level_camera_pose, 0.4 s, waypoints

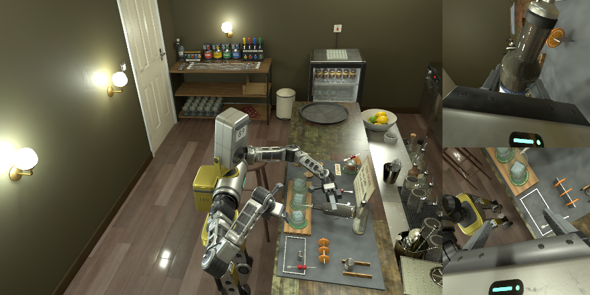R 137 1027 1063, 27 87 42, 84 0 -54, 110. L 410 1092 1126, -6 18 -98, 25 96 16, 54. Base. Camera 1249, -4 54 84, 100 8 0
R534757516527587542584500446110 L602773532494518402525596516054 B500500500

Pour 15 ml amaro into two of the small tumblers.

L599763533497506400549587504043
